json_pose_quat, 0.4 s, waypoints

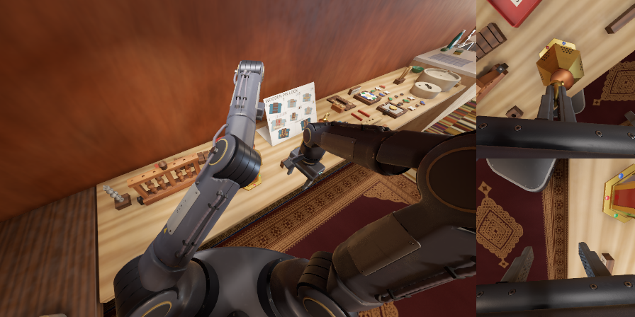R 388 -227 242, 0 0 -100, 83 55 0, 68. L 570 -39 331, 0 0 -100, -29 -96 0, 5. Base. Head 0 50. Camera 49 -1 768, 64 0 -77, 0 -100 0
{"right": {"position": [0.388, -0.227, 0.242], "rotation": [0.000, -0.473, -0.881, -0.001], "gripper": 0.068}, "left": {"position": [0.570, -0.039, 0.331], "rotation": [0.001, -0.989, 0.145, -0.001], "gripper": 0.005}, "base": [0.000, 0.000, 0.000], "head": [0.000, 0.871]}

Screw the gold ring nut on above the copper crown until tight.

{"right": {"position": [0.363, -0.253, 0.227], "rotation": [0.001, -0.474, -0.881, 0.002]}, "left": {"position": [0.581, -0.053, 0.332], "rotation": [-0.002, -0.990, 0.144, -0.003], "gripper": 0.000}}
